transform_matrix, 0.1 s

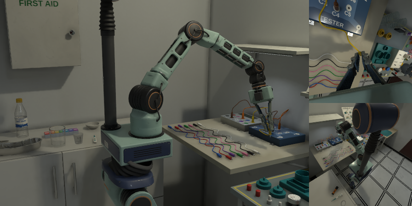R 598 -108 107, 6 -35 -93, 52 -79 33, 10. Base. Camera -482 -1178 555, 41 88 -23, 91 -42 0
matrix: 0.855 0.516 0.062 0.598 0.502 -0.790 -0.353 -0.108 -0.133 0.332 -0.934 0.107; gripper: 0.010
base: 0.000 0.000 0.000

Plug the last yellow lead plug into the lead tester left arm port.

matrix: 0.883 0.370 0.287 0.595 0.438 -0.870 -0.227 -0.106 0.166 0.326 -0.931 0.122; gripper: 0.000
